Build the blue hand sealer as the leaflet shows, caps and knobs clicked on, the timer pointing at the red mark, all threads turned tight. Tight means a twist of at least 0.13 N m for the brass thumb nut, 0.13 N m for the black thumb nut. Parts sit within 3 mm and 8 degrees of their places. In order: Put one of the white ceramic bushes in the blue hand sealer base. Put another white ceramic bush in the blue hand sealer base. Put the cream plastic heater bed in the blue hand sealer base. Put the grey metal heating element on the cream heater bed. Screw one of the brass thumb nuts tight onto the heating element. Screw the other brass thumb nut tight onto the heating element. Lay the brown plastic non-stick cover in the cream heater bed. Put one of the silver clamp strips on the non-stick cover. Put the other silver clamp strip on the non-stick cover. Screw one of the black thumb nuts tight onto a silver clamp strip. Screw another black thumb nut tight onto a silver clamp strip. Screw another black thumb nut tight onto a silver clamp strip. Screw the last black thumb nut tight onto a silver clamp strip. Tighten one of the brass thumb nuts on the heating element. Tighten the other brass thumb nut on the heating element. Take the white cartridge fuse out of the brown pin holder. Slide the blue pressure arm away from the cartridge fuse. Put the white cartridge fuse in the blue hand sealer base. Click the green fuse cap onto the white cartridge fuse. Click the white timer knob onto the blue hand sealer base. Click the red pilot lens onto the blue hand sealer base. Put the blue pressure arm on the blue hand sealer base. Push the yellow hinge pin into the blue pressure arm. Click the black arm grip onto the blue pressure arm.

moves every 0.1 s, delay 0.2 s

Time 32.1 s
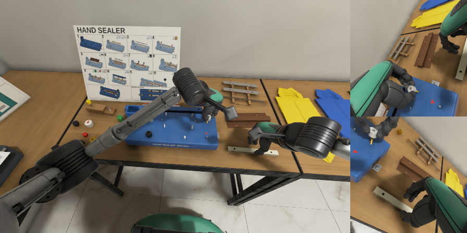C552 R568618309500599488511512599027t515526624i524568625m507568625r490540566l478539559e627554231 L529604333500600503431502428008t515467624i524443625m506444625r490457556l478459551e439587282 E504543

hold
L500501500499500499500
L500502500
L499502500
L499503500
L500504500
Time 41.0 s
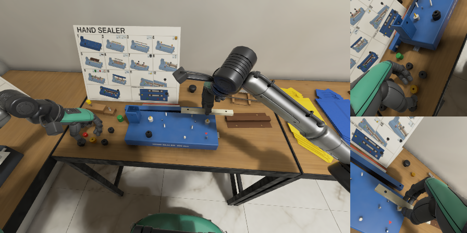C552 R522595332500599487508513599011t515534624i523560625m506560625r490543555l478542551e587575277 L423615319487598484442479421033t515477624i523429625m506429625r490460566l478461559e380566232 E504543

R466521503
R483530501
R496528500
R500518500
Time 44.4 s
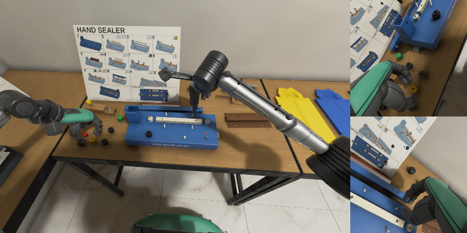C552 R523601344499600491511509599015t515531624i524562625m506562625r490541562l478541555e588575276 L423615319487598484442479421033t515477624i523429625m506429625r490460566l478461559e380566232 E504543

R551500526502503499500l501499503
R551500525503503500500r500500502
R551500525503503500500r500500502
R552499525503503499500l500500501
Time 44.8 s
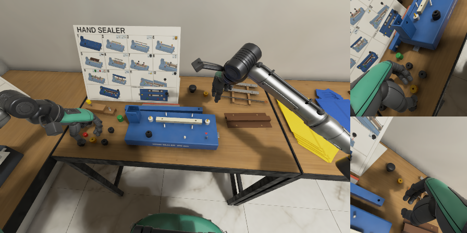C552 R545602355500600494515506599015t515531624i524562625m506562625r490541564l479539559e598572272 L423615319487598484442479421033t515477624i523429625m506429625r490460566l478461559e380566232 E504543

R551500526503503499500r500499501
R550505525503503499500
R546512523503503499500
R532526516e503501496
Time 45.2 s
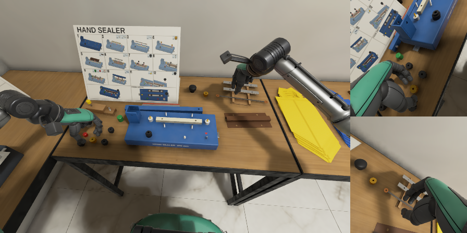C552 R566602366500600497519503598015t515531624i524562625m506562625r490540566l478539560e602569270 L423615319487598484442479421033t515477624i523429625m506429625r490460566l478461559e380566232 E504543

R517537509e500506495
R506535503
R501524500
R499511499
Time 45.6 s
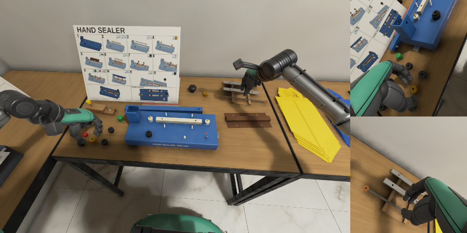C552 R576615371501600499520501598015t515531624i524562625m506562625r490540566l478539560e603571268 L423615319487598484442479421033t515477624i523429625m506429625r490460566l478461559e380566232 E504543

hold
hold
hold
R499502500
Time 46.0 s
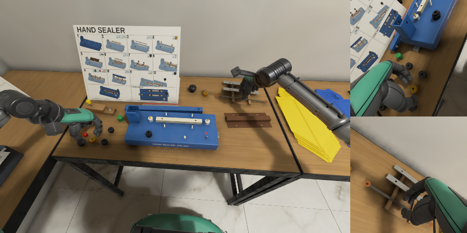C552 R575618370501600499520501598015t515531624i524562625m506562625r490540566l478539560e602572268 L423615319487598484442479421033t515477624i523429625m506429625r490460566l478461559e380566232 E504543

R499504499
R499506499500501501500
R499506499
R500505500
R500504500
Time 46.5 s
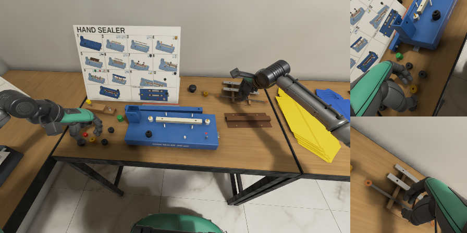C552 R575620370500600499521501598015t515531624i524562625m506562625r490540566l478539560e602572267 L423615319487598484442479421033t515477624i523429625m506429625r490460566l478461559e380566232 E504543

hold
hold
hold
R501500499500500499500t500505500i500495500m500495500
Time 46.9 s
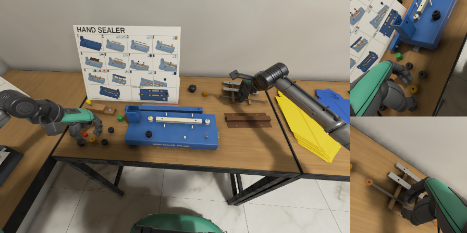C552 R575621370500600499521501598015t515531624i524562625m506562625r490540566l478539560e602573267 L423615319487598484442479421033t515477624i523429625m506429625r490460566l478461559e380566232 E504543

hold
Rt500505500i500495500m500495500
R500500500500499500500t500505500i500495500m500495500
Rt500504500i500495500m500495500
Rt501500500m500499500
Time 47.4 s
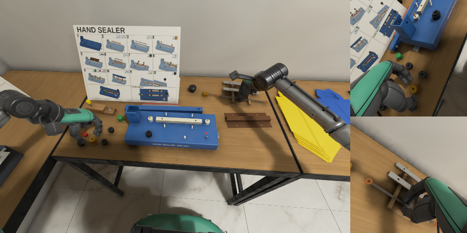C552 R575621370501600499521501598005t515537624i524557625m506557625r490540566l478539560e602573267 L423615319487598484442479421033t515477624i523429625m506429625r490460566l478461559e380566232 E504543

Rt501503499i500499499m500499499r500500499l501500499
Rr500501498l501501498
Rt500505498
Rr500501498l500500498
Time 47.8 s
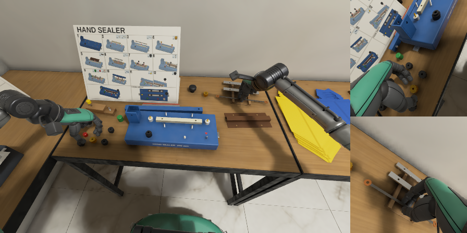C552 R575621370501600499520501598003t515536625i524555626m506555626r490540565l479539559e602573267 L423615319487598484442479421033t515477624i523429625m506429625r490460566l478461559e380566232 E504543

hold
hold
R500498500
R500496500
